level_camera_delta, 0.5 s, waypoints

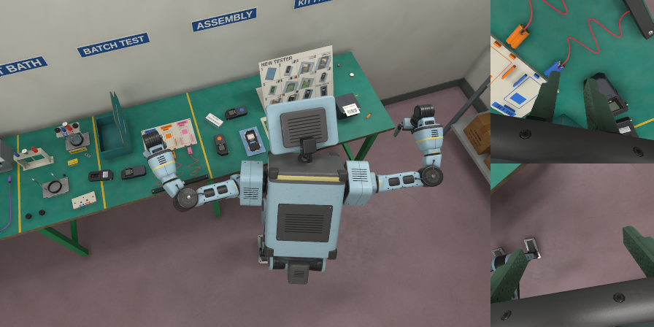R 828 1639 1005, 0 100 0, 100 0 -5, 110. L -462 1593 851, -13 99 7, -60 -2 -80, 29. Base. Camera 1733, -1 89 46, 100 1 0

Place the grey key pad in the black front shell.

R501499500500499499500 L499501500500500500500 B491579510
